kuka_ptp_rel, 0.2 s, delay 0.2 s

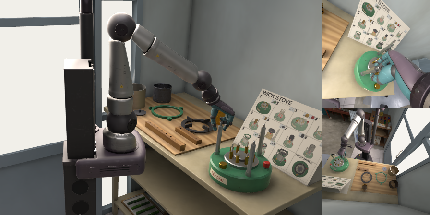R joints -38 -2 -45 123 13 23 -21, 459 -16 194, -1 0 -100, 100 6 -1, 14, tips 16 26 124, 15 67 125, 6 43 74, -10 40 66, -21 39 60. Torso joints 616. Base. Camera -98 -1204 776, 23 90 -37, 97 -22 6

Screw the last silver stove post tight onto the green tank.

PTP_REL {A1 2.51, A2 4.58, A3 -2.47, A4 -2.89, A5 10.27, A6 10.85, A7 -19.89}
GRIP(13.5)
